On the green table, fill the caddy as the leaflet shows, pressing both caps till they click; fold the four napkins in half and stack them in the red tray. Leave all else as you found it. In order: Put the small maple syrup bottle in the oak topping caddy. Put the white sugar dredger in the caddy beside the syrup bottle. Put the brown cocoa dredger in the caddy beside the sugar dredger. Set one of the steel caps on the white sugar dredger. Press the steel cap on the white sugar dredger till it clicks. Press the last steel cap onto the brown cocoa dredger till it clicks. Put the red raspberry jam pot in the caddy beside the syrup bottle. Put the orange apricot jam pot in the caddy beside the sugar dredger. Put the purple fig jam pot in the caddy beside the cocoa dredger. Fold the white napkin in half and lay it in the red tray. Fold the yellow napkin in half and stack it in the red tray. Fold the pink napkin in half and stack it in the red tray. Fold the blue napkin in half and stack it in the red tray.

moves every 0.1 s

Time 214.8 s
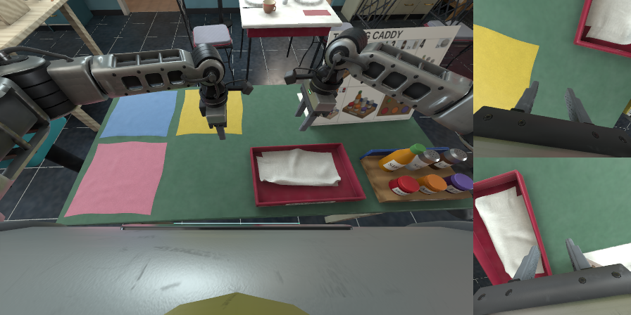C563 R549601335493600499497501600050e604550284 L487606330506600500503500400049e416544304 E500562

Re501512502 Le499510502
R500500500e501512502 Le499510502
Re500511502 L500500500e499509501
Re500509502 Le500508501
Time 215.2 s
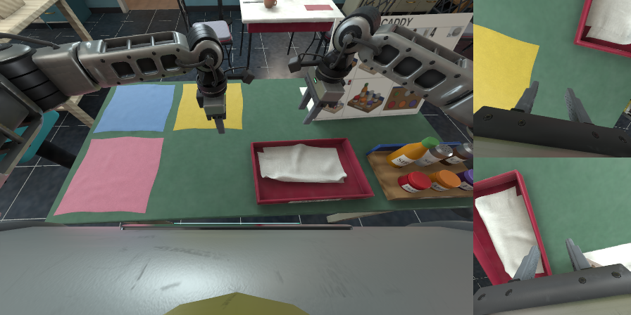C563 R549593335493600499497501600050e604547285 L486598330506600500503500400049e415541305 E500562

R500501500e500507502 Le500506501
Re500505501 L500501500
hold
hold
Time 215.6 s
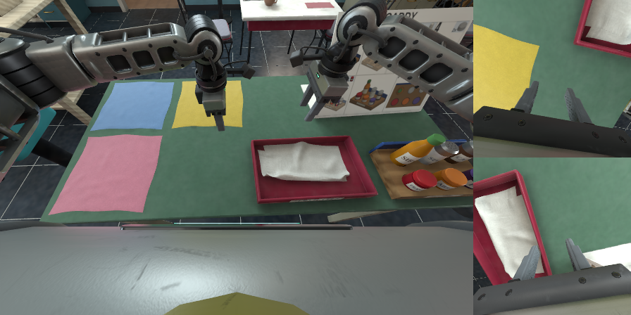C563 R549590335493600499497501600050e604547286 L487595330506600500503500400049e415540305 E500562

hold
hold
B502500505
B508500518
B515500531
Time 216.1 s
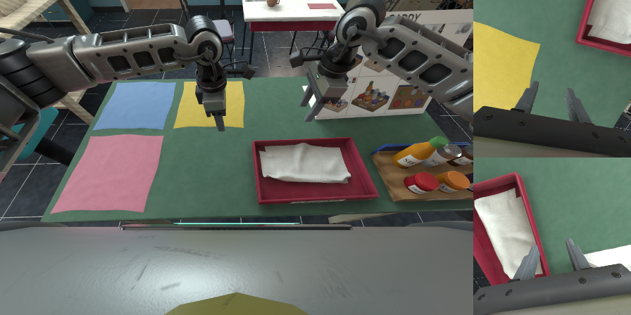C562 R549591335493600499497501600050e604547286 L486595330506600501503500400049e415540306 E500562

R498501502 B516501534
L499501501 B511501523
R500499499
R502499498
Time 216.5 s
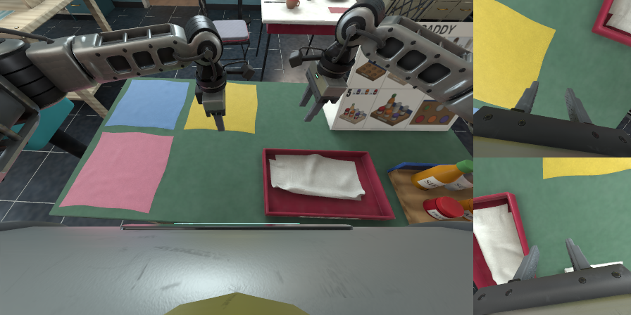C563 R549591335493600499497501600050e604547286 L486596330507600500503500400049e415540305 E500562

hold
hold
L500500500
hold
hold
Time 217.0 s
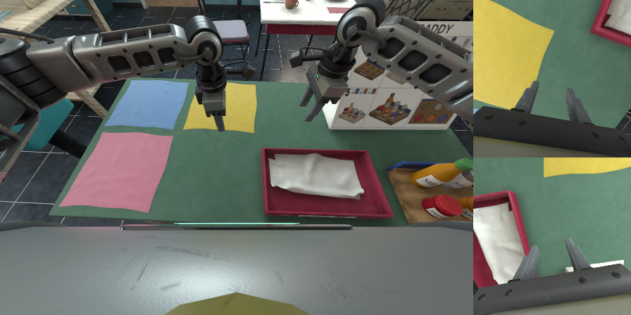C563 R549591335493600499497501600050e604547286 L486596330506600500503500400049e415540305 E500562

hold
R496501504 L497500505
R491502509 L493501511
R485503514500501500500 L488501518500501500500
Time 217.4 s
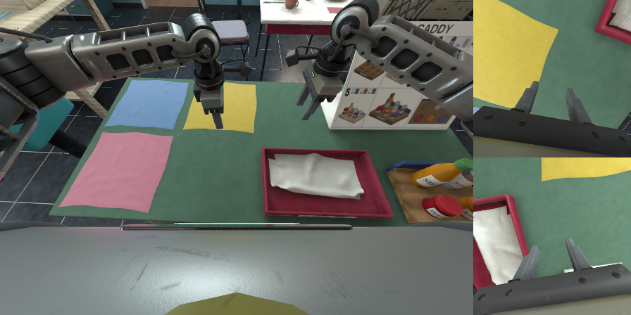C563 R547591337493600499497501600050e602547287 L485596333506600500503500400049e415540305 E500562

R481503519 L485501523
R475504524501502500500 L481501529500502500500
R471506528501502500500 L478502534
R469506529500502500500 L477502536500502499500
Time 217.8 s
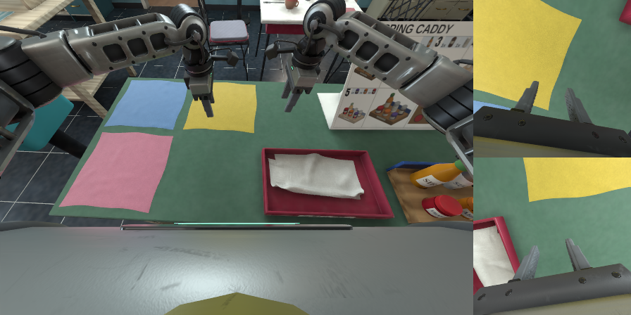C563 R536593348493600499500501600050e591548296 L476596347506600500501500400049e414539305 E500562

R469506530500502500500 L477502536500503499500
R470506530501503500500 L477502536
R470506529 L477502536501502500500
R470509529501502500500 L477505535501503500500
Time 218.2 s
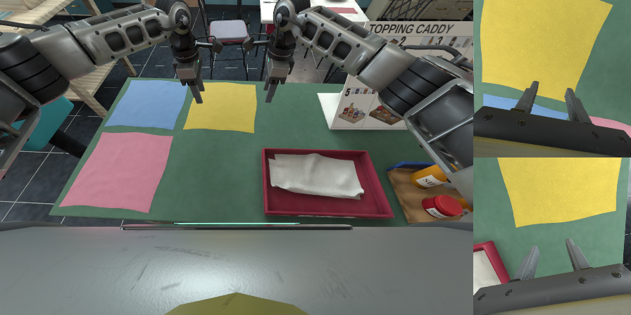C563 R522596361493600499503501600050e574547304 L466597362507600500497500400049e416539306 E500562

R471513528501502500500 L478508534
R477519523501502500500 L482515529
R483523517 L486521522500501501500
R489525511 L491525514
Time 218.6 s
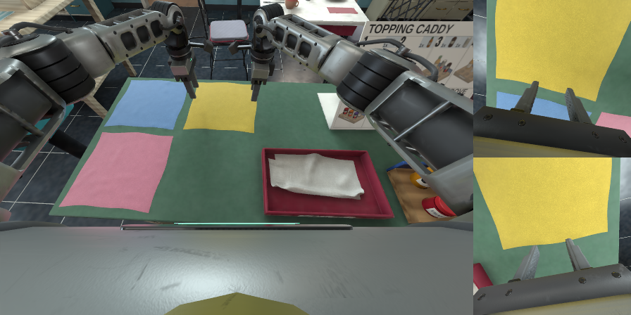C563 R513604370493600500505501600050e555546308 L459604374507600499495499400049e425540308 E500562

R494525507 L495525508
R498523503 L498522504501500500500
R499518501 L499519502
R499513501 L500514501
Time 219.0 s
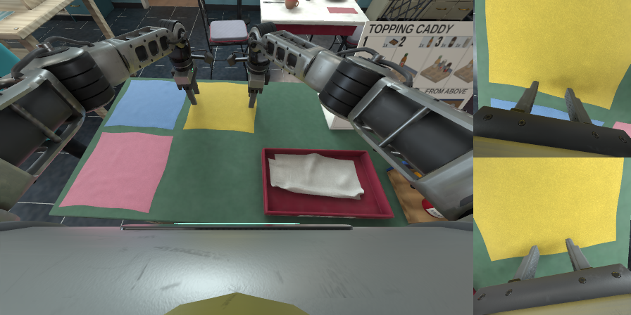C563 R512613371493600500505500600050e548548307 L458614375507600499494500400049e431544308 E500562

R499510501 L500510500
hold
L500501500
hold
hold
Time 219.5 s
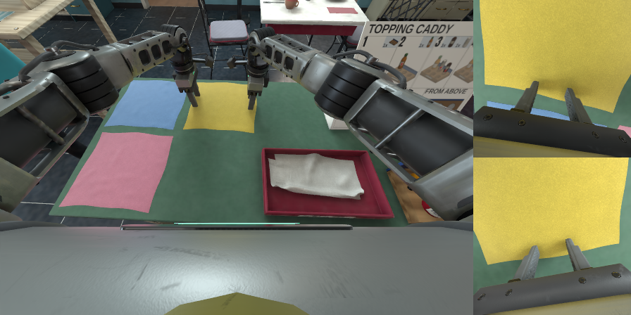C563 R512615371493600500505500600050e546549307 L458615375507600500494500400049e432546308 E500562

R500501501 L501501503
R500502502 L502501505
L503501504
hold
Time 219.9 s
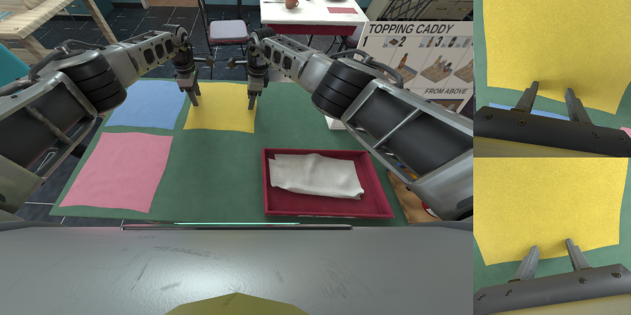C563 R512616372493600500505500600050e544548307 L459616377507600500494500400049e436546309 E500562

R500500500
L499500500
hold
hold
L500501500
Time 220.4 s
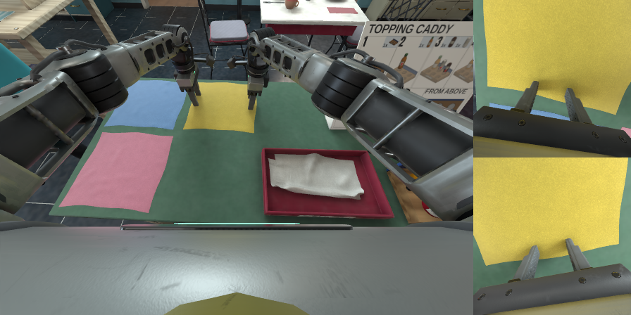C563 R512616372493600500505500600050e544548307 L459616377507600500494500400049e436546309 E500562

R500502500 L500502500
L501503500
R500502500 L501504500
L501504500
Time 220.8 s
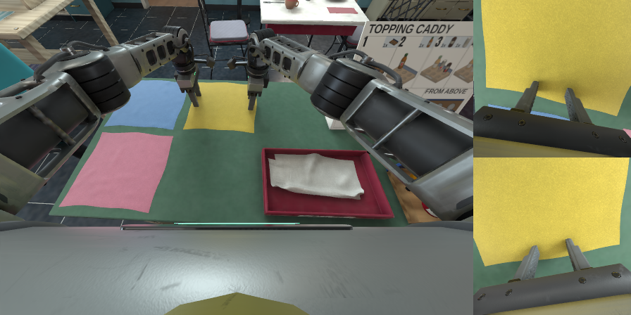C563 R512616372493600500505500600050e544548306 L459617377507600500494500400049e437546309 E500562

R500502499 L500504500
R499502500 L500505500
hold
R500502500
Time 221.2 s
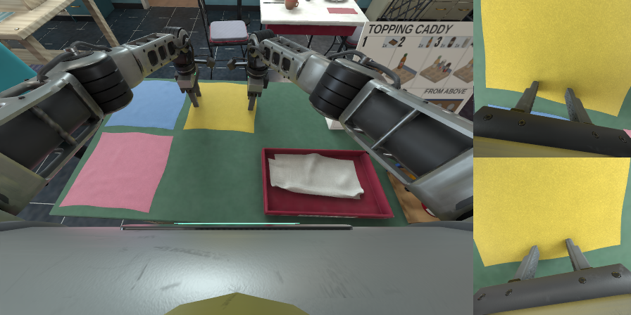C563 R512617372493600500505500600050e543548307 L459617377507600500495500400050e438546309 E500562

R500503500 L500504500
R500503500500500500490 L500504500500500500490
hold
hold
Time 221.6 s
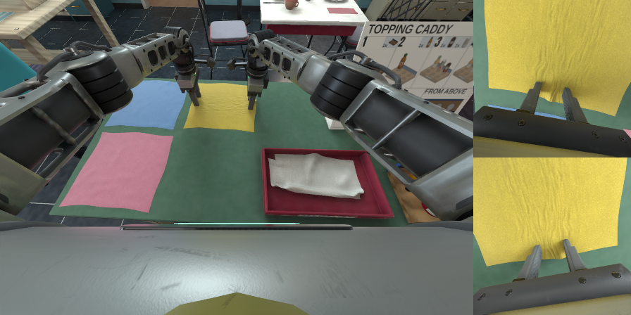C563 R512617372493600500505500600040e544549307 L459617377507600500494500400040e438546309 E500562

hold
R500503501500500500490 L500505500500500499490
R500503501500500500490 L500505500500500499490
hold
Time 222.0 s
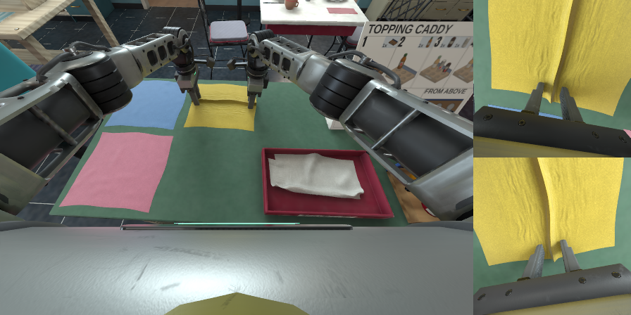C563 R512617372493600500505500600031e543549307 L459617377507600500494500400031e438546309 E500562

hold
R500502501500500500490 L500504500500500500490
R500503501500500500490 L500505500500500500490
hold
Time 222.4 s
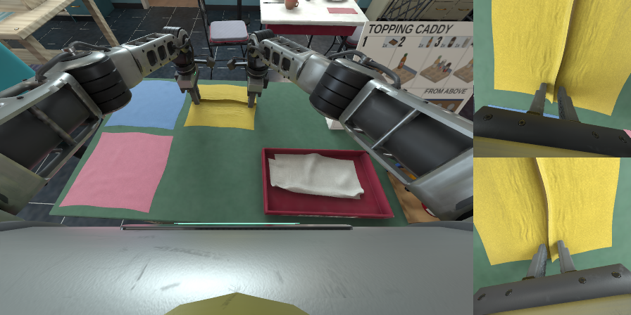C563 R512617372493600500505500600021e543548307 L459617377507600500494500400021e438546309 E500562

hold
R500503501500500500493 L500504500500500500492
hold
L500505500
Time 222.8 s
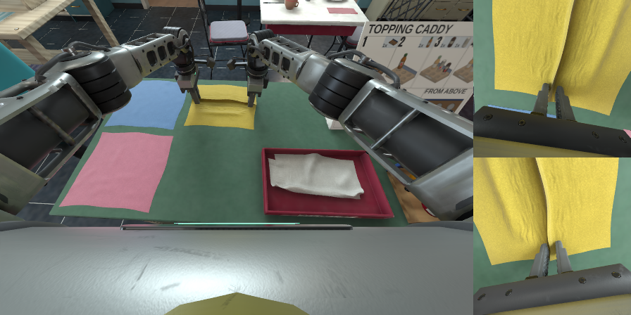C563 R512617372493600500505500600014e543548307 L459617377507600500494500400014e438546309 E500562

hold
R500503500500500500494 L500505500500500500495
hold
hold
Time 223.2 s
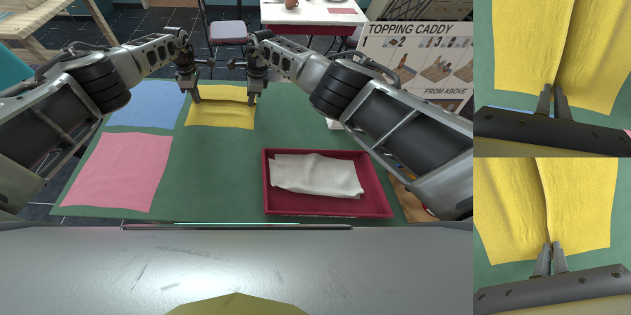C563 R512617372493600501505500600007e543549307 L459617377507600500494500400009e437546309 E500562

hold
R500503500500500500495 L500504500500500500495
hold
L500505500
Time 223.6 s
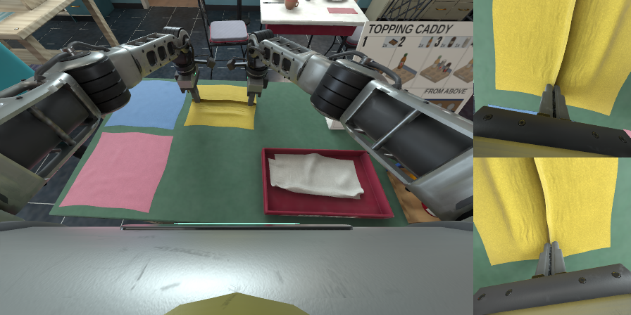C563 R512617372493600501505499600002e544549307 L459617377507600500494501400002e437546309 E500562

hold
hold
R500504500
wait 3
R501503500
hold
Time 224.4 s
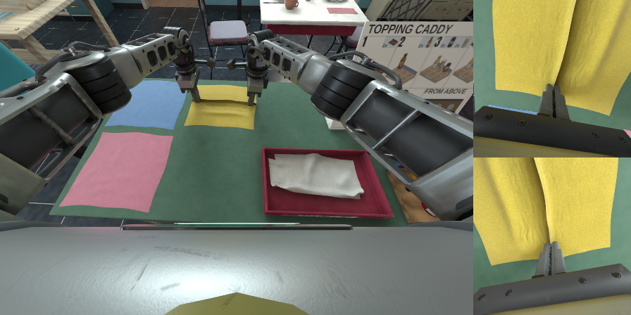C563 R512617372493600501505499600002e544549307 L459617377507600500494500400002e438546309 E500562

hold
R500504500
hold
hold
R501503500
